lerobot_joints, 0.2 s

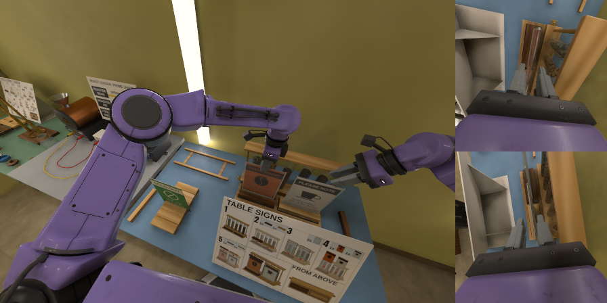R joints 100 80 87 109 95 90 -82, 468 -276 1052, 8 55 -83, 99 -13 1, 26. L joints 120 -1 60 75 -26 -90 -10, 503 -53 1022, 1 4 -100, 99 -15 0, 26. Torso joints 760. Base. Camera 128 16 1475, 67 14 -73, 20 -98 0
{"right_j1.pos": 100.3, "right_j2.pos": 80.3, "right_j3.pos": 86.9, "right_j4.pos": 109.4, "right_j5.pos": 94.5, "right_j6.pos": 90.0, "right_j7.pos": -81.8, "right_grip.pos": 28, "left_j1.pos": 120.4, "left_j2.pos": -1.3, "left_j3.pos": 60.2, "left_j4.pos": 74.5, "left_j5.pos": -26.0, "left_j6.pos": -89.7, "left_j7.pos": -9.9, "left_grip.pos": 28, "t1.pos": 759.8, "forward.pos": 0.0, "left.pos": 0.0, "turn_left.pos": 0.0}

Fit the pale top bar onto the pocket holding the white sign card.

{"right_j1.pos": 100.7, "right_j2.pos": 80.4, "right_j3.pos": 87.1, "right_j4.pos": 109.1, "right_j5.pos": 94.5, "right_j6.pos": 90.8, "right_j7.pos": -82.1, "right_grip.pos": 28, "left_j1.pos": 120.7, "left_j2.pos": -1.2, "left_j3.pos": 60.3, "left_j4.pos": 74.6, "left_j5.pos": -25.7, "left_j6.pos": -90.0, "left_j7.pos": -9.8, "left_grip.pos": 28, "t1.pos": 759.8, "forward.pos": -0.1, "left.pos": 0.0, "turn_left.pos": 0.0}
